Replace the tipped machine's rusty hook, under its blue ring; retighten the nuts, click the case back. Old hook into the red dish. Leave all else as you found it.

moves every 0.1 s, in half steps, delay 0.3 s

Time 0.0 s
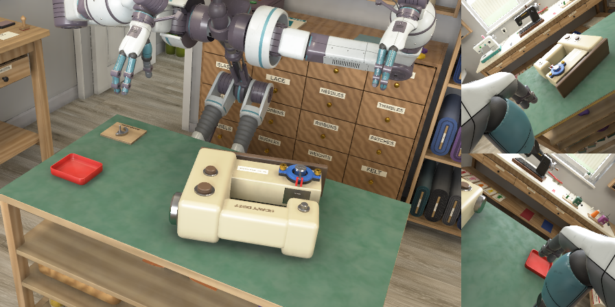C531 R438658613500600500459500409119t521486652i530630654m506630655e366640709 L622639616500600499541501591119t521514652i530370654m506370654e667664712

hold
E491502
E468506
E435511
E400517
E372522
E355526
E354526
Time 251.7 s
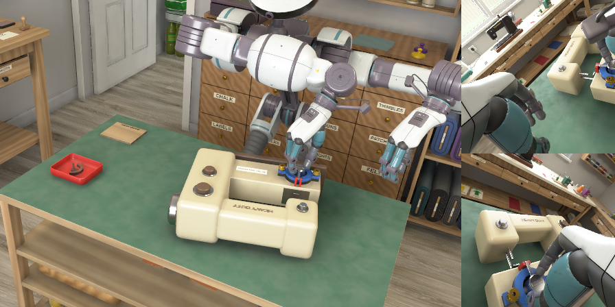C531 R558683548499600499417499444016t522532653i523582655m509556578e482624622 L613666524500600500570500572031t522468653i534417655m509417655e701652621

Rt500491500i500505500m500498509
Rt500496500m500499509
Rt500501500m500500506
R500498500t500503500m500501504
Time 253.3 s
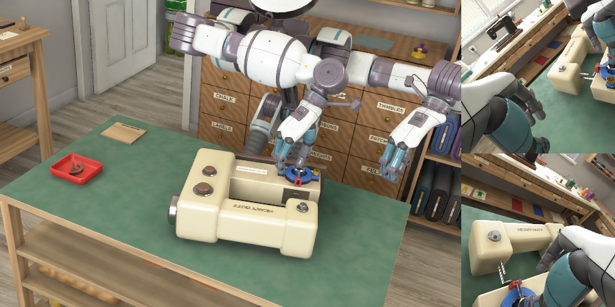C531 R551679542500600501419500441027t521525653i522590655m509554593e478623623 L613666524500600500570500572031t522468653i534417655m509417655e701652621

Rt499500501
hold
Rt499500501
hold
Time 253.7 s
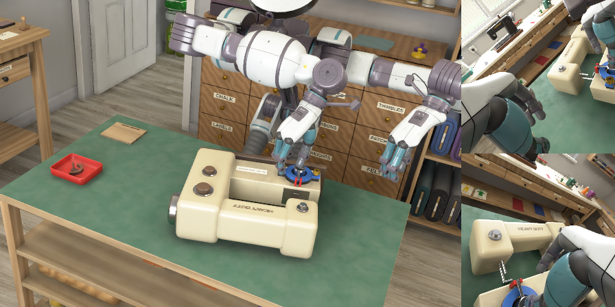C531 R551679542502600501419502441026t522526653i522590655m509554593e477624623 L613665524500600500570500572031t522468653i534417655m509417655e701652621

Rt499499501
R499518498
R499506498
R505498502
R516492510496500506500t499499500
R527490522
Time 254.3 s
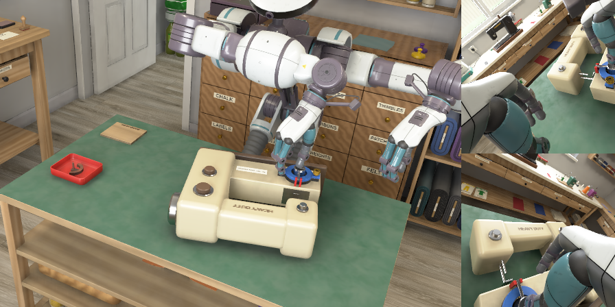C531 R551679542502600501419502441026t522526653i522590655m509554593e477624623 L613665524500600500570500572031t522468653i534417655m509417655e701652621

R537494533496500504500e522484500
R535508529497500504500
R522522518t501501500
R510528506
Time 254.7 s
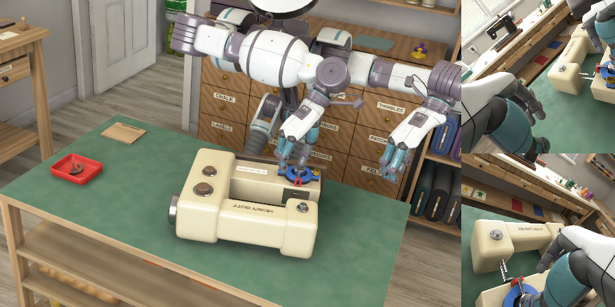C531 R553678544500600500419500441027t521525654i522590655m509554593e479623623 L613666524500600500570500572031t522468653i534417655m509417655e701652620

R501524502
R500514500
hold
R500502500
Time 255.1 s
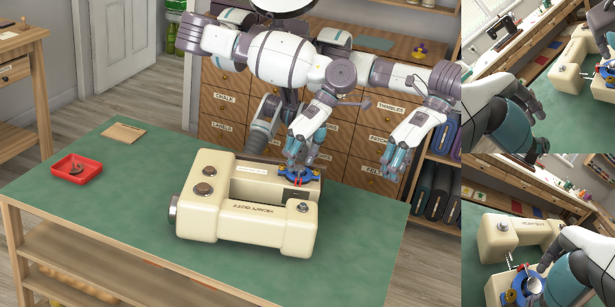C531 R558681548498600499419498441026t521525654i522590655m509554593e482623622 L613666524500600500570500572031t522468653i534417655m509417655e701652621

Rt500500499
hold
Rt500503500i500497500
Rt500505500i500494500
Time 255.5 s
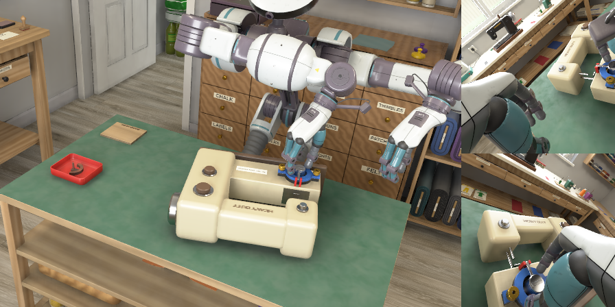C531 R558683548498600499419498441026t522526654i522590655m509554593e482624622 L613666524500600500570500572031t522468653i534417655m509417655e701652621

hold
Rt500505500i501494500
Rt500504500i501494500
Rt500504500i501494500
Rt500505500i500499500
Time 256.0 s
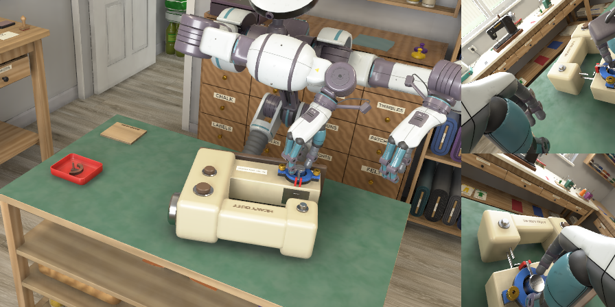C531 R558683548498600499419498441020t522529653i522586655m509554593e482624622 L613666524500600500570500572031t522468653i534417655m509417655e701652621

Rt500505500
Rt500502499i500496499
Rt500504499i501491498m500500498
Rt500504499i501490498m500499496
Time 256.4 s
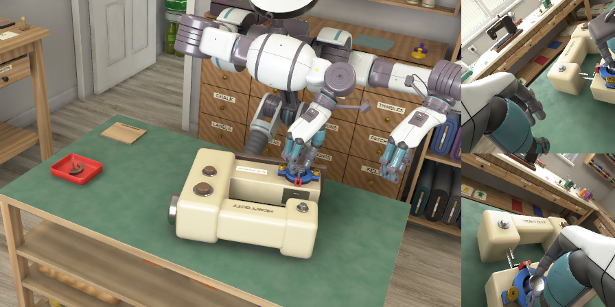C531 R558683548498600499419498441015t522533654i523583655m509554593e482624622 L613666524500600500570500572031t522468653i534417655m509417655e701652620

R500500500t500505499
Rm500500496
R501498502m500500496
R501496502m500500496
Rm500500496
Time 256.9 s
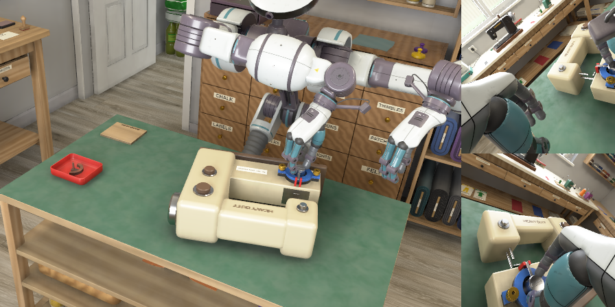C531 R558683548498600499419498441014t522533653i523580655m509554589e481624622 L613666524500600500570500572031t522468653i534417655m509417655e701652620

hold
Rm500500497
hold
Rm500501498
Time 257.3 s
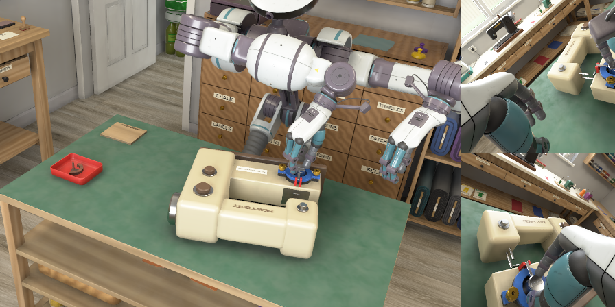C531 R558683548498600499419498441014t522533653i523581655m509554585e481624622 L613666524500600500570500572031t522468653i534417655m509417655e701652621

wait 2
Rt500503499i501496499
Rt500499500i500499500m500499501
Ri500501500
Rt500499500
R500498500t500499500i500501500
Rt500498500
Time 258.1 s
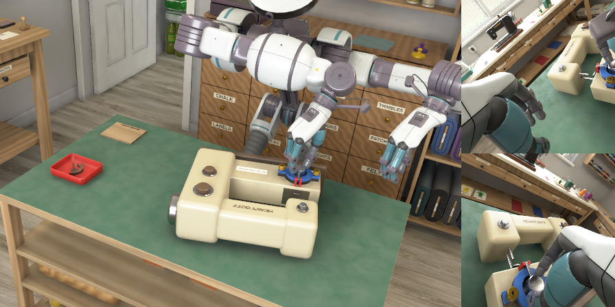C531 R558682548498600499419498441015t521532653i523582655m509554582e482624622 L613666524500600500570500572031t522468653i534417655m509417655e701652621

Rt500495500i499505499
Rt500493500i499508499m500500505
Rt500495500m500500508
Rt500498500m499500508
Ri500501500m499500506
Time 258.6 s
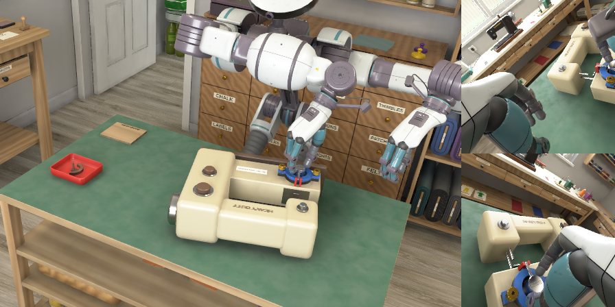C531 R558682548498600499419498441020t521529653i522585655m509554582e482624622 L613666524500600500570500572031t522468653i534417655m509417655e701652621

hold
R500490500i500499500m500501502
R500474500
R499448503e501470511
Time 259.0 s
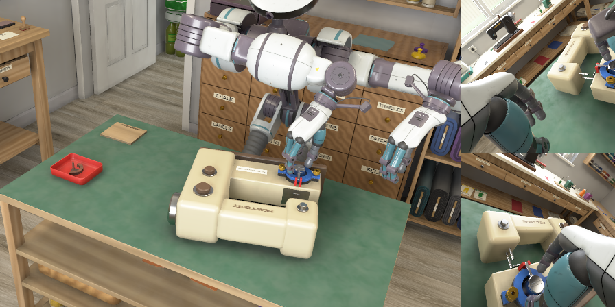C531 R558682548498600499419498441026t521525653i522591655m508554591e482624622 L613666524500600500570500572031t522468653i534417655m509417655e701652621

R492422506e497456517
R479410517e484446526
R463418532502500499500e467428541
R447438547e446434548
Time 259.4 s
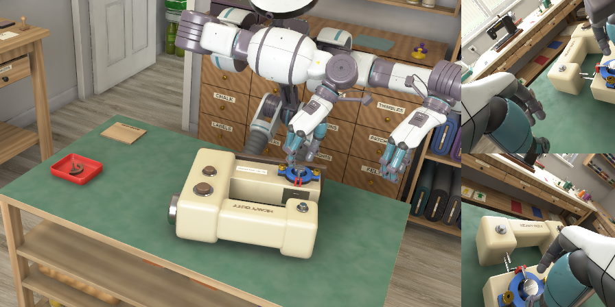C531 R558675548498600499419498441026t521526653i522591655m508554593e482621623 L613666524500600500570500572031t522468653i534417655m509417655e701652621

R433458558503500496500e425454547
R435478557
R448492544
R471500526
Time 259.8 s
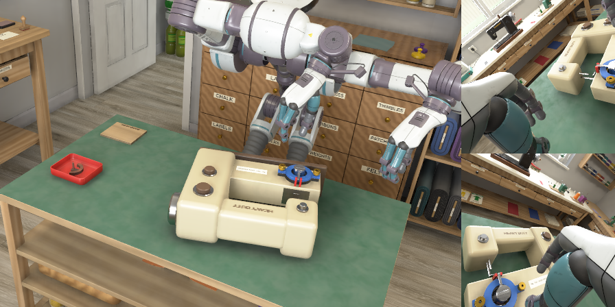C531 R550660556499600499419498441026t521526653i522590655m508554593e476609630 L613666524500600500570500572031t522468653i534417655m509417655e701652620

R488502513
hold
hold
hold
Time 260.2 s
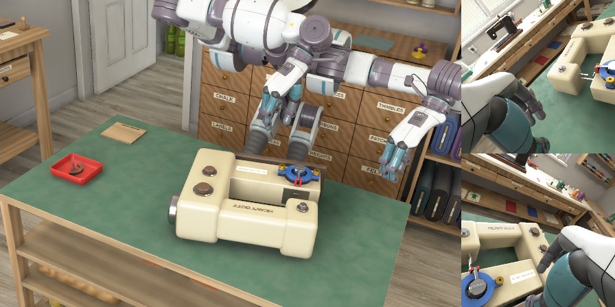C531 R541658564500600499419500441026t521526653i522590655m508554593e463606636 L613666524500600500570500572031t522468653i534417655m509417655e701652621

hold
hold
hold
hold
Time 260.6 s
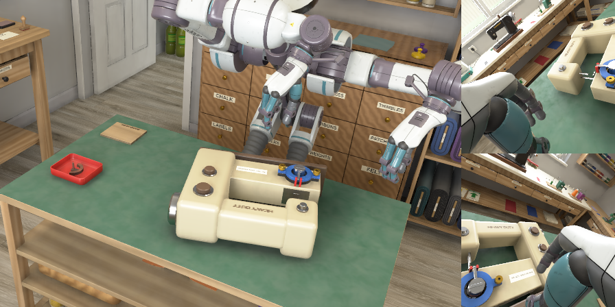C531 R541658564500600500419500441026t521526653i522590655m508554593e463606636 L613666524500600500570500572031t522468653i534417655m509417655e701652621

hold
hold
hold
hold
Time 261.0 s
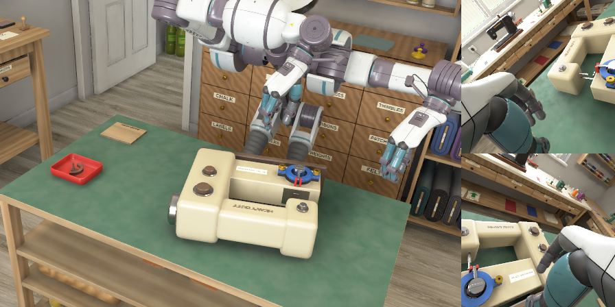C531 R541658564500600500419500441026t521526653i522590655m508554593e463606636 L613666524500600500570500572031t522468653i534417655m509417655e701652621

hold
hold
hold
hold
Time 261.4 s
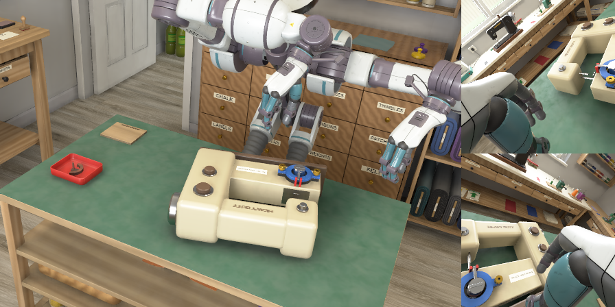C531 R541658564500600500419500441026t521526653i522590655m508554593e463606636 L613666524500600500570500572031t522468653i534417655m509417655e701652621

done
